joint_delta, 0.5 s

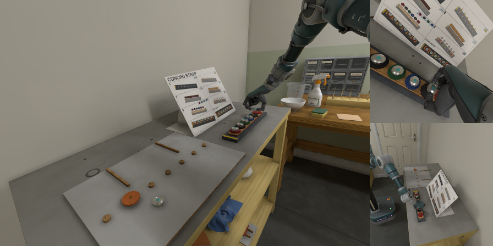R joints -41 127 -48 69 60 40 82, 388 -694 52, 0 1 -100, 97 -22 0, 14, tips 17 27 106, 18 66 108, 6 45 63, -10 43 56, -22 41 51. Torso joints 654. Base. Camera 283 194 352, 47 -80 -37, -88 -47 -9

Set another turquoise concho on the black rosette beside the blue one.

R472469535474494488491486t500504498i501493497m500499501r500500500l500500500 B500500500
